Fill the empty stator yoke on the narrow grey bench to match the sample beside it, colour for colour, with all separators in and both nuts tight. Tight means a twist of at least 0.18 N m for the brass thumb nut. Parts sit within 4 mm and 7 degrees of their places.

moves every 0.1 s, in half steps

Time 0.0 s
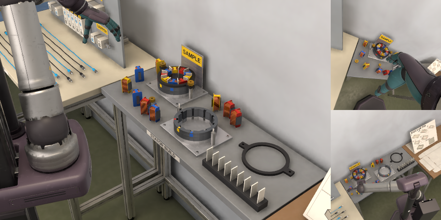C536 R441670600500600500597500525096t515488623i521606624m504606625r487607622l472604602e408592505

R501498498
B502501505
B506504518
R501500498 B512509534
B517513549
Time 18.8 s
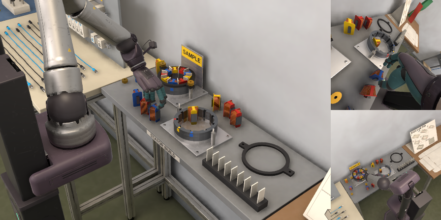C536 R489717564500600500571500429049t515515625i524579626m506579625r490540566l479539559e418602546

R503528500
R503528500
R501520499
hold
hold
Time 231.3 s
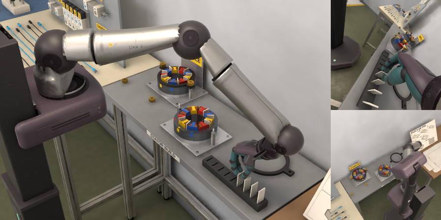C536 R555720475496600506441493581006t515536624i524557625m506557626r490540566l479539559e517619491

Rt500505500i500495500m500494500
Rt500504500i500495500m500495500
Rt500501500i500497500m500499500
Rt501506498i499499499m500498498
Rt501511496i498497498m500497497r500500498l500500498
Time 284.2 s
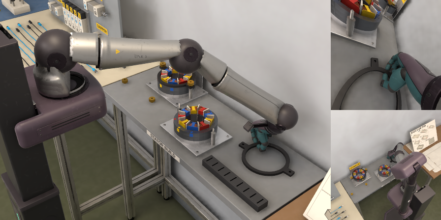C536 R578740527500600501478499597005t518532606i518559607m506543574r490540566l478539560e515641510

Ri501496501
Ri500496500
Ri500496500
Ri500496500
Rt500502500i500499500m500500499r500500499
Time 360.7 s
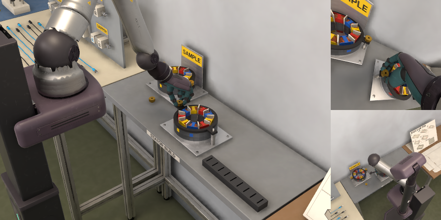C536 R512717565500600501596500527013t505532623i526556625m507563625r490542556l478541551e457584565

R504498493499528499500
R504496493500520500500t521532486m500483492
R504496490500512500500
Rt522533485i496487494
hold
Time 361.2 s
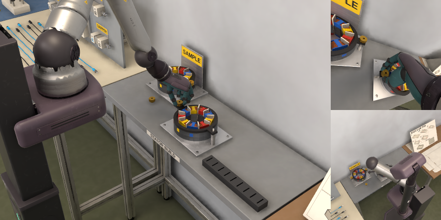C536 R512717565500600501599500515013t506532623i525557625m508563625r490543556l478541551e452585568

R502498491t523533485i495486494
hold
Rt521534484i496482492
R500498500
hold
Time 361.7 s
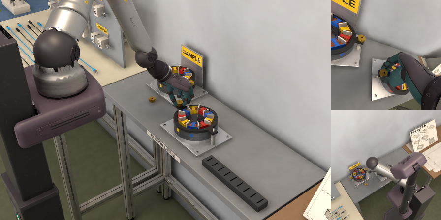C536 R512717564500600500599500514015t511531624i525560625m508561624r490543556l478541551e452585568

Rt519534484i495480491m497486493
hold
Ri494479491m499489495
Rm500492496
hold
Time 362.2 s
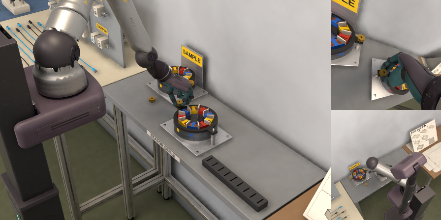C536 R512717563500600500599500514013t512531624i525561626m505557623r490543556l478541551e452585568

hold
Rt513523492i497485495m500495498
Rt503505499i499496499m500499500
Rt500498500i500501500m500502500
Rt501497500i500504500m500504500
Rt502494500i500508500m500507500r500499501l500500501
Rt504490500i500512499m501515501r500498504l500499503
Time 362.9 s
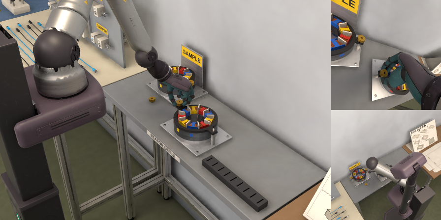C536 R512717564500600500599500514023t511526624i524566626m505562624r490543556l478541551e451585568

Rt505491500i500508499m502515501
Rt503496500m501508501r500499506l501498505
Rt501500500m501501501r500499505l500500503
Rt500502500i499500500r500500504l500500503
Rr500500502l500500502
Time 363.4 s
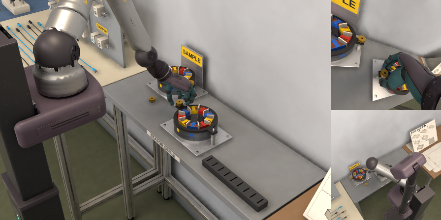C536 R512717565500600500599500513039t515520624i524573625m506574625r490541564l478540557e451585568

Rm500499500r500500502
Rl500500501
Rl500500501
Rr500500501
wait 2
R500500497500488500500i500501500l501499501
R500500497500474500500t500508499i500497500m500496499r500500499l501500500
R500498497500448500500t499503500m500497500r499500500l501500501
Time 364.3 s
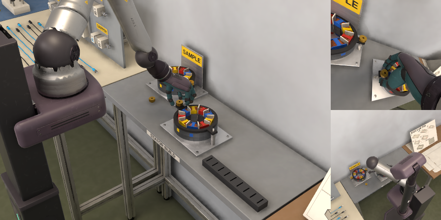C536 R512717564500600500598500519036t516522624i523573625m506572625r490540566l479539559e454585567

R500498497500424500500t500509499i500496500m500495499r500500499l500500499e602480444
R500498497501402501500t500498501i500499500m500500501r500500501l500500501
R499498499501388501500t501506499i500497499m500497499r500500499l500500499e620488417
R499498499503388500500t500497501i500500501m500502501r500500501l500500501
R496498499503392500500
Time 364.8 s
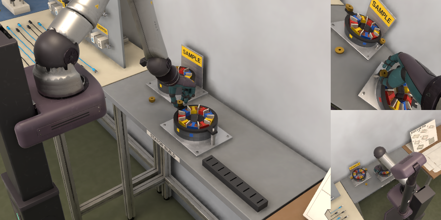C536 R512717565501600499564500577028t516526624i523569625m506568625r490540566l479539559e476581552

R497498497501414501500t499496501i500502501
R497498495501438501500t499498500m500501500
R500498494501464501500t499500500
hold
hold
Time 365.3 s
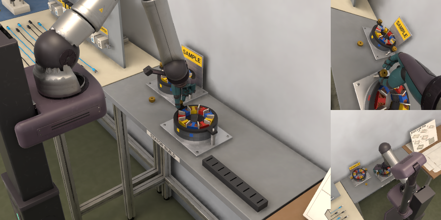C536 R512717564501600500526500597033t515523625i523571626m506571626r490540567l478539560e485581544

R499500499
hold
hold
Rt500506500i500494500m500495500
hold
Rt500506500i500493500m500494500
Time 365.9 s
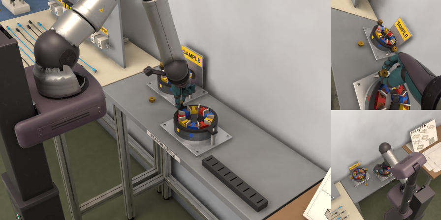C536 R512717564500600501525499597024t515527625i523566626m506566626r490540567l478539560e485582544

Rt500501500i500493500m500494500
Ri500493500m500494500
Ri500498499m500494499
Rt501505499i500495499m500498499
Rt502522493i498488496m499492496r500500498l501500498
Rt504532488i497483494m499487494r500500497
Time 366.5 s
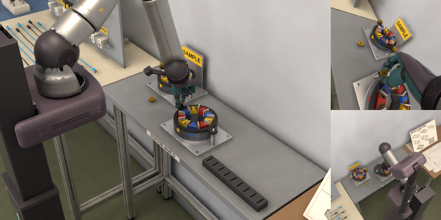C536 R512717565500600501525499597018t515528625i524561626m506561625r490540566l479539560e485582544

Rm499487494l501500497
Rt504529489i497482493r500500497l501500497
Rr500500497
Rr500500497l500500498
Rr500500497l500500498
R500498497500510500500t504530488l500500498
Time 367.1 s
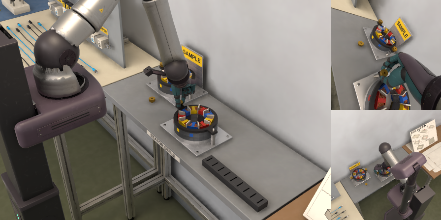C536 R512717564500600501525499597016t514530624i525561626m506560625r490540560l479539554e485582544

R500498497500536500500t504531488i496482493m500487494r500500497l500501498e481496518
R500498497500558500500t505531487i496481493l500501498
R499498499500566500500t505532487r500501498l500501498
R500498497500562500500t507531488i496483493
R500498497499558499500t510534485i496482492m499484492r499501499l500501499
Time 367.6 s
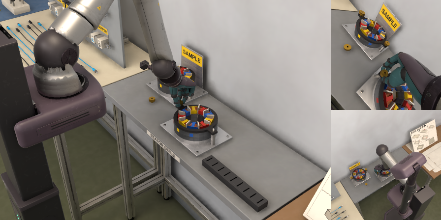C536 R512717565500600501560499580015t508530624i524558625m507561625r490541557l479541552e480581549

R501498496499554499500t514538482i496481491m498482490r499501499
R501498496500554500500t516539481m498480490l500501499
R501498496500554500500t517539481i494482492m498480489r500501499e444504541
R499496499500554500500t517537482i492481491m499483491r500502499
R494496500500552500500t518536482i491479490m496482491
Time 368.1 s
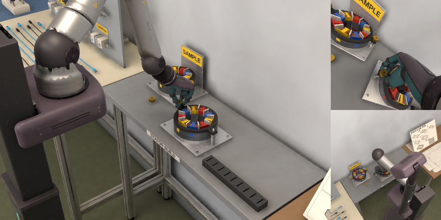C536 R513718564500600500587500550007t506535622i531557625m505557623r490543556l478542551e470582557

R496496502500550500500
R497496506500546500500t520533483i488476488m501490495
R500496506500542500500t513534483i489478491m501486493
R497496506500536500500
R492496509500528500500t514529486i494474490
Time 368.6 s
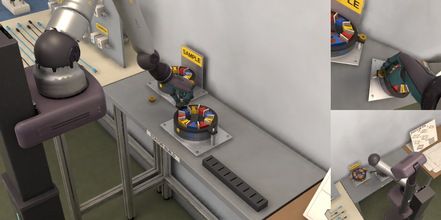C536 R513717563500600501598500520000t505544619i526560626m506550621r490543556l478542551e458584564

R492498509500520500500i494474489m499489494
Rt514528485i492474489m499487493
hold
Rt514523488i493474489m498485492
Rm499483490
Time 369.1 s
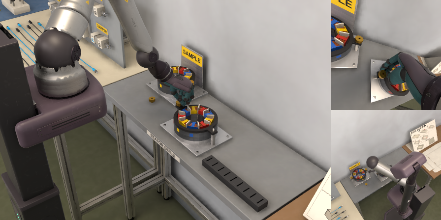C536 R514717564501600501599499512000t504551617i526555626m506554625r490543556l478542551e453585567

Rm498482490
Rt514523488i492476489m498481489
hold
Ri492475489m497479488
hold
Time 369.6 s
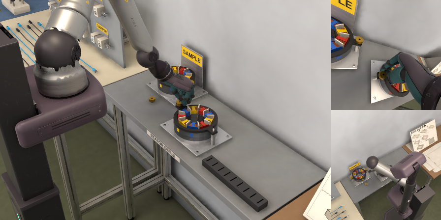C536 R514717564501600501599499512000t505553617i525553626m507556626r490543556l478542551e453585567

Rt514521488m497477487
Rt514522488
Ri493477489
hold
Rt514521488m498477487
Rt513513493i495483492m498482490r500499501l500499501
Rt510492503i499499498m499498496r500498504l501498505
Rt508474506i501513499m500511498r500499506l500499505
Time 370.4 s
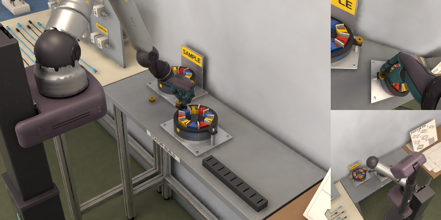C536 R514717564501600501599499512000t505554617i524556626m508559626r490542559l478540553e453585567

Rt507470507i500516500m499514499r500498508l501498506
Rt507466508i500516499m500510500l500500503
Rt510464508i499508499m499505500
Rt513461508i499502499m499501500r500500502l500500502
Rt516460507
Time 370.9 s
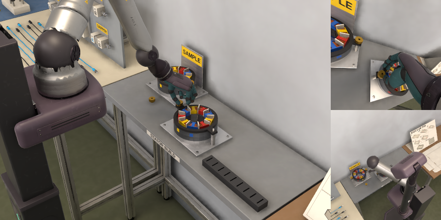C536 R514716563501600501599499513021t506535620i524572625m506571625r490540565l478540558e453584566

Rt518466504i500499500
Rt503499500
R501490499500490500500t495514500
R501480496500478500500t493517500
R501480496500452500500t496511500e563466454
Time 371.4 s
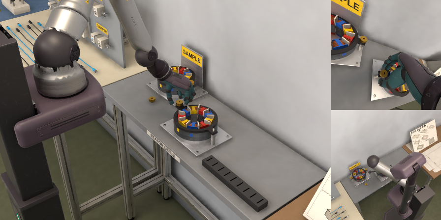C536 R512716564500600500598500521036t516520625i524571625m506571625r490540566l478539559e454583566

R500486497500422500500e600468434
R500498497500400500500
R499506499501392501500
R497512497501408501500
R497512497503432500500
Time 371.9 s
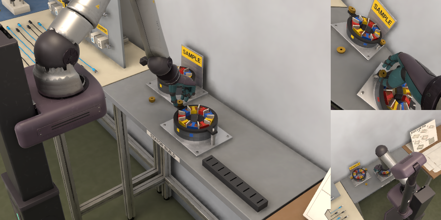C536 R513716564501600499563500577033t515523625i524571625m506571625r490540566l478539559e476579551

R496510496503460500500
hold
R499500499501494501500
hold
hold
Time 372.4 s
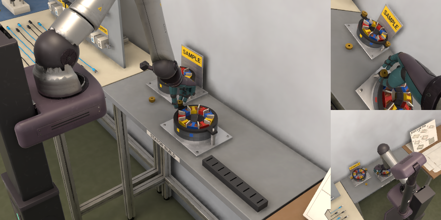C536 R512717564500600500553500585033t515523625i524571625m506571625r490540566l478539559e482580547

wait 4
Rt500505500i500496501m500495500
hold
Rt500505500i500495500m500495500
Rt500505500i500493500m500495500
Rt500500499i500493500m500495500
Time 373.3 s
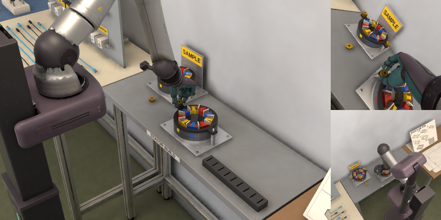C536 R512717564500600500553500585022t515527625i524565626m506565625r490540566l478539559e482580547

Ri500494500m500495500
Rt500506499i499497499m500498499
Rt501520495i498493497m499494497r500500498l501500499
Rt503532489i498487495m499489494r500500497l501500497
Rt504535485i497484493m499485492
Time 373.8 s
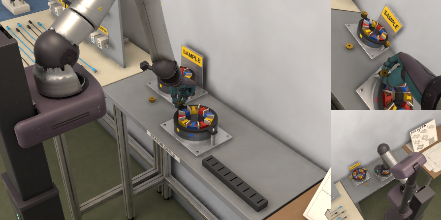C536 R512717564500600500553500585017t516530624i524561626m506562625r490540565l479539558e482580547

Ri497483493r500500497l501500497
Rt503533486m500484493r500500497
Rm500485493l501501498
Rr500500497l500500498
R501498499500504500500
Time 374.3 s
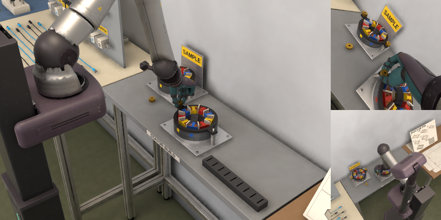C536 R512717564500600500553500585016t516530624i523561625m507562625r490540560l479540554e482580547

R501498499500516500500r500501497l500500498
R501498499500528500500
R501498499500540500500
R501498499500548500500i498484494r500501498l500501499
R503498497500552500500
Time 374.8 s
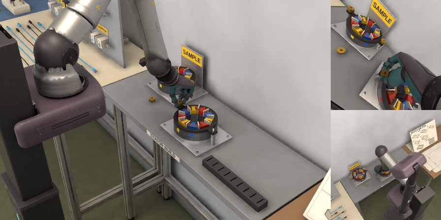C536 R512717565500600500572500569016t512530624i524559625m507563625r490541557l479540552e477580551

R503498497501554499500
R503498494501554499500t508534486i497487495m498483492r499501499l500501499
R503498494500554500500e432510549
R503498494500552500500t512533486m498482492r499501499
R504498496499548499500
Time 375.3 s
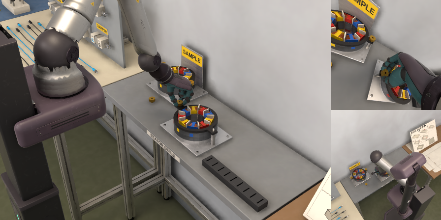C536 R512717565499600501593500538013t507532623i525558625m505562625r490542556l478542551e465582560

R504498496499544499500
R503498494499538499500t516532486r500501500
R504498493500532500500t518532486i496488495
R504498493500524500500
Rt520532486m501482491
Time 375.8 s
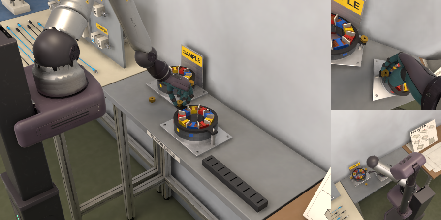C536 R512717565500600500599500516012t505532623i525556624m504563625r490543556l478542551e454584566

Rt521533485
hold
Rt522533485i496488495m500481491
hold
Rt524534484i496488494m500481490
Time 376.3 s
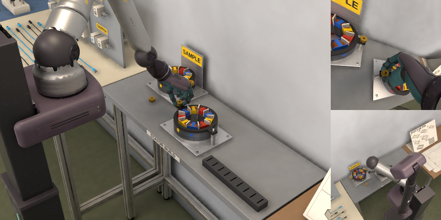C536 R512717565500600500599500515013t506532623i525556624m505563625r490543556l478542551e453585567

hold
hold
Rt522534484i495486494
hold
hold
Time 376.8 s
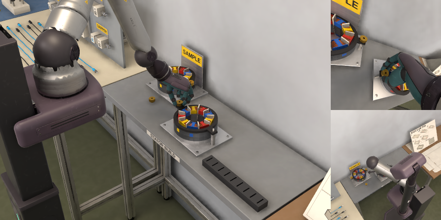C536 R512717565500600500599500515014t509531624i525558625m506563625r490543556l478542551e453584567

Rt514522493i497491497m499488495
Rt503504499i500498499m500498499
Rt500498500i501501500m500502500
Rt501497500i500504500m501504500
Rt502493500i500509500m500508500r500499501l500499501
Rt505488500i501515500m500510500r500500503
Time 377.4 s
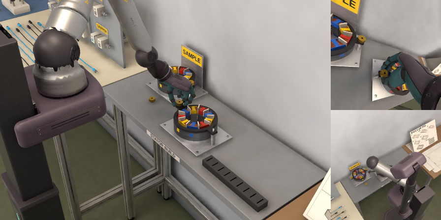C536 R512717564500600500599500514027t509525624i526564625m506569625r490542557l478541551e453585567

Rt506490500i499513500m500507500r500498506l501498505
Rt504496500i498507500m500503500r500499503l501499504
Rt502501500r500497504
Rr500498504l500500502
R500492497
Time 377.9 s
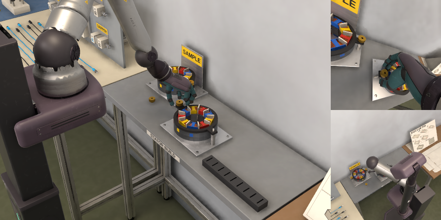C536 R512717564500600500599500514040t514519624i524574625m506574625r490539564l478540556e453585567

R500478497l500500502
R493460505500502500500r500501501
R476444524500506500500r500501501l500500502
R454442548500510500500r500501501
R433460574500514500500
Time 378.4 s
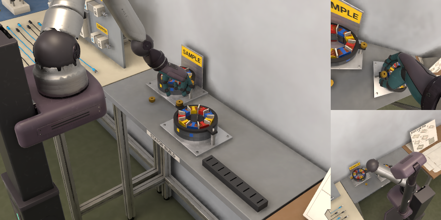C536 R508708570500600500600500510040t514519624i524574625m506574625r490540566l478540559e442579566

R419480594500518500500l501500501
R411494605500520500500
R411502605500520500500
R415514598501518499500
R428532580501516499500
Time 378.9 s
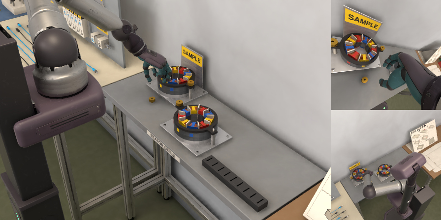C536 R490708591500600500600500496040t514519624i524574625m506574625r490540566l479540559e399599570

R452556551
R476574524
R492586506
R500582500
R500570497
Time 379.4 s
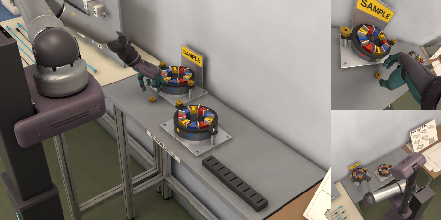C536 R485724597500600500600500492040t514519624i524574625m506574625r490540566l479540559e392617572

R500550497
hold
R500510497500500500500
hold
hold
hold
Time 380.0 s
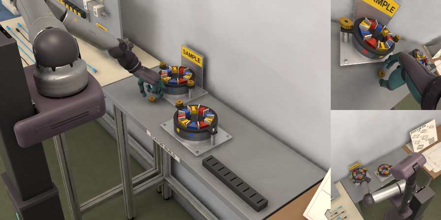C536 R485730597500600500600500492040t514519624i524574625m506574625r490540566l479540559e393622573

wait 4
R501508496
R501518496
R501526496
R501526496
R500518497
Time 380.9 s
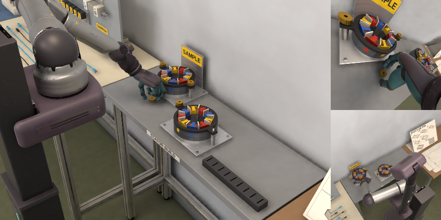C536 R485733596500600500600500492040t514519624i524574625m506574625r490540566l479540559e394625573

hold
hold
hold
R500498497t501504500i500496500m500495500
hold
Rt500504500m500495500
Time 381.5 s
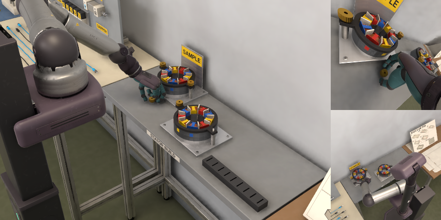C536 R485735596500600500600500492036t515521624i524572625m506572625r490540566l479540559e394626573

Rt500503500i500497500m500495500
Rt500503500i500497500m500495500
Rt500503500m500495500
Rt500503500i500497500m500495500
Rt500503500i500497500m500495500
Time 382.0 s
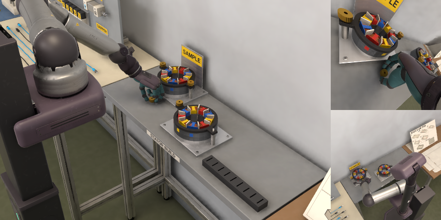C536 R485734596500600500600500492025t515526624i524568625m506564625r490540566l479540559e394626573

Rt500504500i500497501m500495500
Rt500499501i500497501m500499500
Rt500498500i500496500
Ri500494500
Ri500494500
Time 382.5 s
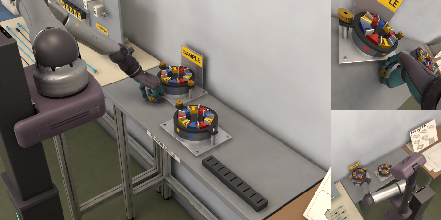C536 R485734596500600500600500492021t515525625i524562626m506561626r490540566l479540559e394626573

Rt500503500i499499500m500499500
Rt501509499i499499499m500497499r500500499l500500499
Rt501513497i499497498m500495498r500500497l500500497
R500496497t501510498m500496498
R500480497i499494498m500495498r500500497
